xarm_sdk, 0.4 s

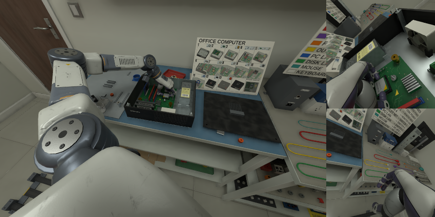R 423 -268 186, 0 0 -100, 100 0 0, 37, tips 15 20 124, 24 73 125, 6 73 125, -10 40 66, -22 39 60. L 502 429 16, 0 0 -100, -56 83 0, 20, tips 17 -23 107, 17 -70 108, 6 -45 63, -11 -43 56, -22 -42 51. Base. Head 45 48. Camera 106 56 508, 47 48 -74, 71 -70 0
right.set_servo_cartesian([422.9, -268.3, 186.3, -179.8, 0.1, 90.0])
right.set_gripper_position(331)
right.move_thumb(14.5, 20.4, 124.0)
right.move_index(23.9, 72.6, 125.2)
right.move_middle(6.4, 72.9, 125.1)
right.move_ring(-9.9, 40.0, 66.0)
right.move_little(-21.6, 39.0, 59.6)
left.set_servo_cartesian([502.0, 428.7, 16.3, 179.9, 0.0, -145.8])
left.set_gripper_position(176)
left.move_thumb(16.6, -22.5, 106.9)
left.move_index(16.8, -70.1, 108.4)
left.move_middle(6.2, -44.8, 63.0)
left.move_ring(-10.5, -42.6, 55.7)
left.move_little(-21.9, -42.0, 50.6)
base.move(0.0, 0.0, 0.0)
head.move(45.2, 48.0)

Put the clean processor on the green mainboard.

right.set_servo_cartesian([422.8, -268.2, 186.4, -179.8, 0.1, 90.0])
right.set_gripper_position(332)
right.move_thumb(14.6, 20.3, 124.0)
right.move_index(23.7, 72.8, 125.0)
right.move_middle(6.4, 73.1, 125.2)
right.move_ring(-10.0, 40.2, 65.5)
right.move_little(-21.3, 39.1, 59.3)
left.set_servo_cartesian([502.2, 428.6, 13.2, 180.0, 0.0, -145.8])
left.set_gripper_position(43)
left.move_thumb(16.8, -28.4, 105.2)
left.move_index(17.8, -64.0, 106.4)
left.move_ring(-10.8, -42.8, 55.4)
left.move_little(-21.1, -41.2, 51.0)
base.move(-0.2, 0.1, 0.0)
head.move(45.1, 48.0)
